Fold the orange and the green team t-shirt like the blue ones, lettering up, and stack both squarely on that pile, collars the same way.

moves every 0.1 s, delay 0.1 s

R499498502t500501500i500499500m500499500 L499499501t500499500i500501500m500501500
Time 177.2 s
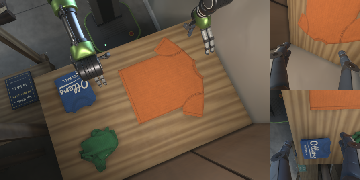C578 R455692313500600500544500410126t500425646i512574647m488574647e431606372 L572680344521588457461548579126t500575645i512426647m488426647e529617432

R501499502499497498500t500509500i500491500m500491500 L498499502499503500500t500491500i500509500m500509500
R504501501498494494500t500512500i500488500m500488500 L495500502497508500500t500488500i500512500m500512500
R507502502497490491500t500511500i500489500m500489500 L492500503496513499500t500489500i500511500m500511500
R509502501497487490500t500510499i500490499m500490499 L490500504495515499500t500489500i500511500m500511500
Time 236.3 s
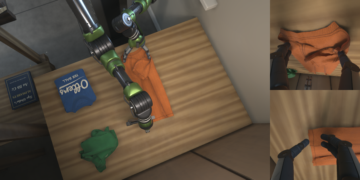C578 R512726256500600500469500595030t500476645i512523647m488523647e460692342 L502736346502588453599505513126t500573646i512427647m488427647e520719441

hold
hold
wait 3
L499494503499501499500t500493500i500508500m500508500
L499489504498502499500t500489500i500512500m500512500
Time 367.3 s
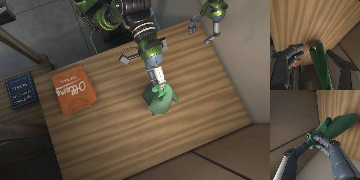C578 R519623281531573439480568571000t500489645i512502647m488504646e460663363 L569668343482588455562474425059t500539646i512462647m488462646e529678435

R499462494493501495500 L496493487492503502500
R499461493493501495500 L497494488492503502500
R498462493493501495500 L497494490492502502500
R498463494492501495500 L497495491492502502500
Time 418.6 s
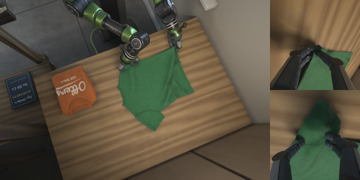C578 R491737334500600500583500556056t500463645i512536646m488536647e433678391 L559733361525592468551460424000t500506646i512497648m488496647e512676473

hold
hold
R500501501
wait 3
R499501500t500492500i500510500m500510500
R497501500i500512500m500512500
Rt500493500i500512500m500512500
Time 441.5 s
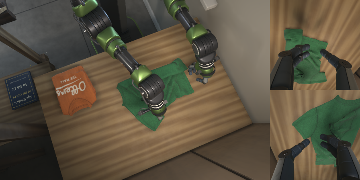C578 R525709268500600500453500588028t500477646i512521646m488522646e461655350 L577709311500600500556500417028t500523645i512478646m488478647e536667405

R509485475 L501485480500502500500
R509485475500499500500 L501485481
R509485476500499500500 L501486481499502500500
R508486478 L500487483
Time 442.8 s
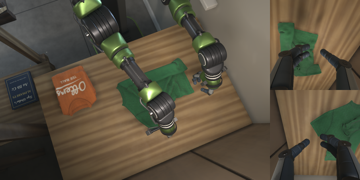C578 R531700251500600499450500587028t500477646i512521646m488522646e469634336 L578700298500600500553500415028t500523645i512478646m488478647e539658393

hold
R498499502
hold
R498499503
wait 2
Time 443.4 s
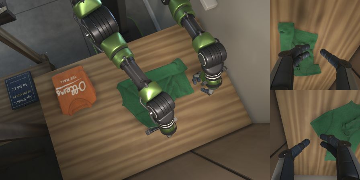C578 R531700252500600500450500587028t500477646i512521646m488522646e469635336 L578700298500600500553500415028t500523645i512478646m488478647e539658393

hold
hold
R499503501e501499497 L499503501e501502498
R499509501e501505497 L499510501e501509498
R499519502e501514497 L499519501e501518498
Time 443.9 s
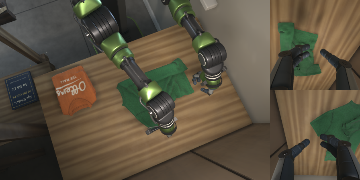C578 R531701252500600499450500587028t500477646i512521646m488522646e469636336 L578701298500600500553500415028t500523645i512478646m488478647e539660393

R499527502e502519497 L499528501e501524499
R499531502e502521497 L500531501e501527499
R499531501e502522496 L500532501e501527499
R498529501e501523497 L500529501e501527498
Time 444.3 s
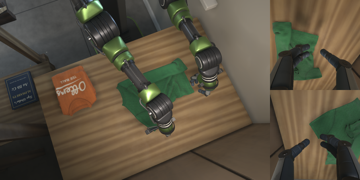C578 R531711252500600500450500587028t500477646i512521646m488522646e470644336 L578711298500600500553500415028t500523645i512478646m488478647e539668393

R498528501e501523497 L499528501e501527498
R498527502e501523497 L499527501e501527498
R499526502e501523497 L499527501e501526498
R499525502e501523498 L499526501e501526498
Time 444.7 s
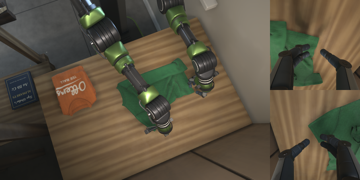C578 R531720252500600500450500587028t500477646i512521646m488522646e469653336 L578720298500600500553500415028t500523645i512478646m488478647e539677393

R499524502e501523498 L499525501e501526498
R499520502e501524498 L499520501e501525497
R499513502e501518498 L500513501e501519497
hold
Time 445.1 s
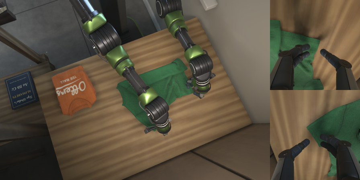C578 R531728252500600500450500587028t500477646i512521646m488522646e469662336 L578728298500600500553500415028t500523645i512478646m488478647e539685393

hold
hold
L499500501
hold
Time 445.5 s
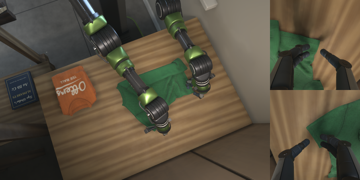C578 R531728252500600500450500587028t500477646i512521646m488522646e469663336 L578728298500600500553500415028t500523645i512478646m488478647e539686393

hold
R499500501 L499500501
R499506501e501502497 L499505501e501505498
R499513501e501510497 L499513501e501513498
R498520502e501518497 L499521501e501521498
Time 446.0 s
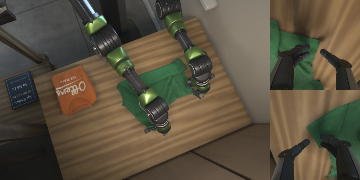C578 R531729252500600499450501587028t500477646i512521646m488522646e469664336 L578729298500600500553500415028t500523645i512478646m488478647e539688393

R499520501e501518497 L500521501e501521498
R499514501e501512497 L500515500e501515498
hold
R499501502
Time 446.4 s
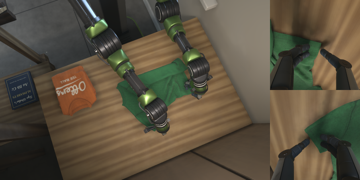C578 R531735252500600500450500587028t500477646i512521646m488522646e469670336 L578735298500600500553500415028t500523645i512478646m488478647e539694393

hold
hold
hold
R499501502 L499501501
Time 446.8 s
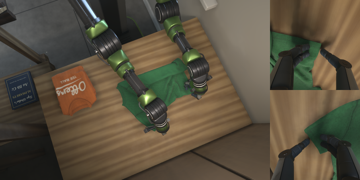C578 R531736252500600499450500587028t500477646i512521646m488522646e469671336 L578736298500600500553500415028t500523645i512478646m488478647e539694393

R498501502 L499501502
R498502502 L499502502
R498502502 L499502502
hold
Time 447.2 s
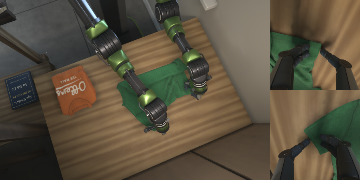C578 R531736252500600499450500587028t500477646i512521646m488522646e469671336 L578736298500600500553500415028t500523645i512478646m488478647e539694393

R499501502
R499500502
hold
hold
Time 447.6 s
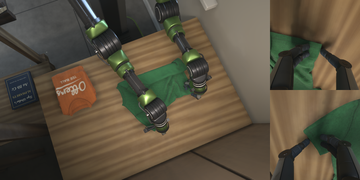C578 R531737252500600499450500587028t500477646i512521646m488522646e469671336 L578737298500600500553500415028t500523645i512478646m488478647e539694393

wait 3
L499500501
R499500502 L499501501
R499502502 L499503501
R499503502 L499504501
R499503501 L500504501
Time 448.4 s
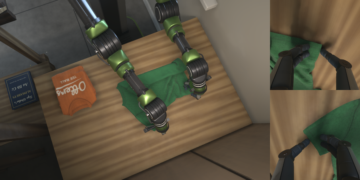C578 R531737252500600499450500587027t500477646i512521646m488522646e469671336 L578737298500600500553500415027t500523645i512478646m488478646e539694393

R499503501 L500504501
hold
Ri500501501m500501501
Li500499501
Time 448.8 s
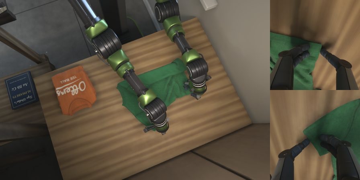C578 R531738252500600499450500587027t500477646i512521646m488521646e470670335 L578738298500600500553500415027t500523645i512478646m488478646e539694393

Ri500502501 Lm500499501
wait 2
R498503502t500505500i500496500m500496500 L499504502t500495500i500504500m500504500
R498503503 L498503503
R497502504t500505500i500496500m500495500 L498503504t500495500i500504500m500504500
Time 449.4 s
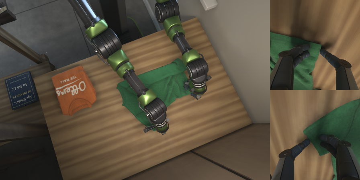C578 R531738252500600500450500587022t500480646i512519646m488520646e469670336 L578738298500600500553500415022t500520645i512480646m488480646e539694393

R497502505t500505500i500496501m500496501 L498503504t500495500i500504500m500504500
R497502505t500505500i500496501m500496501 L498503504t500495500i500504501m500504501
R497503505t500505500i500496500m500496500 L497503505t500495500
R497503505t500506500i500495500m500495500 L497503505t500495500i500504501m500504501
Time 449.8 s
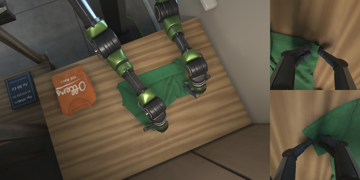C578 R530738253500600500450500587011t500486646i512514646m488514646e468673337 L577738299500600500553500415012t500514645i512485646m488484646e539695394

R497503505t500505500i500495500m500495500 L497503505t500495500i500504500m500505500
R497502504t500506500 L498503504t500495500i500504500m500504500
Rt500506500i500496501m500496501 Lt500495500i500504500m500504500
R498503502t500506500i500496501m500496501 L499503502t500495500i500503501m500504501
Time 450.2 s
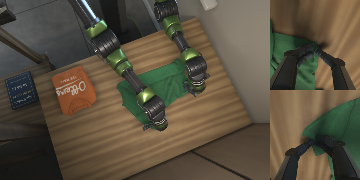C578 R529738254500600499450501587000t500492646i512509646m488509646e468675338 L576738300500600500553500415001t500508646i512490646m488490646e538696395

Rt500506499i500496500m500496500 Lt500495500i500503501
R499503501t500505499i500494500m500495500 Lt500494500i500504501m500504501
Rt500503499m500494500 Li500505500m500505500
Ri500499500 Lt500498499i500502500m500506500
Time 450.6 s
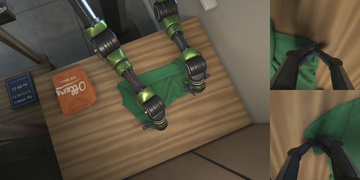C578 R529737255500600499450501587000t500493647i512507648m488507648e468675338 L576737300500600500553500415000t500506647i512491648m488492648e538696395

Rt500507497i500495498m500495498 L500504501t500491496i500506498m500506498
Rt500517492i500488495m500489495 Lt500482491i500513494m500512494
Rt500524486i500482491m500483491 Lt500475486i500519491m500518491
R499503501t500527484i500479490m500481490 Lt500474484i500520490m500520490
hold
Rt500525485 Lm500519490
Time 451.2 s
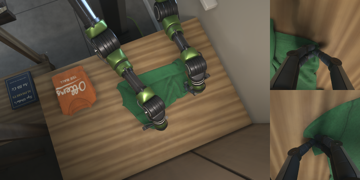C578 R529737255500600499450501587000t500495646i512507647m488505647e468675338 L576737300500600500553500415000t500504646i512492647m488493647e538696395

Ri500480490
hold
L500503501
R499501501 L500501501
R499498501 L501498501
R499497501 L502497500
R499496501 L503496500
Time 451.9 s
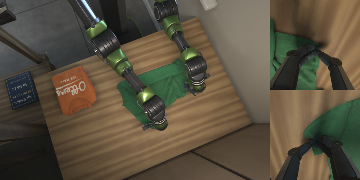C578 R529737255500600500450500587000t500495646i512507647m488505647e467676339 L577737300500600500553500415000t500504646i512492647m488493647e538696395

R498495501 L503496500
R498496502 L504496500
L504497500
R499498501 L505498500
